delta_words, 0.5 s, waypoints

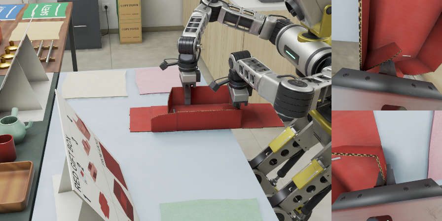R 75 721 1406, 1 100 -6, -8 6 100, 2. L 232 704 1290, 2 97 24, -7 -23 97, 0. Base. Camera 739, 0 48 88, 100 1 0

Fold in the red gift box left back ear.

R right 1 down 6 tipaway 0 close 2 L left 30 near 14 open 1 B500500500
